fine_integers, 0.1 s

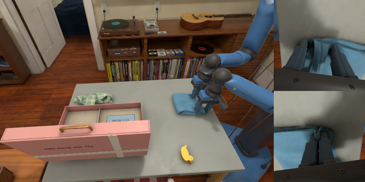R 386 -75 24, 21 7 -98, -98 2 -20, 8. L 386 29 24, 12 -5 -99, 99 -2 12, 48. Base. Camera 755 544 662, -4 -74 -68, -100 7 -2
38642,-7512,2376,-20623,20932,-1353,767,38578,2852,2406,21617,21146,812,4755,0,0,0

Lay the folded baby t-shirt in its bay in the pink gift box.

38631,-7550,2252,-20650,20955,-1336,649,38682,2816,1981,21619,21148,808,4756,3,10,1
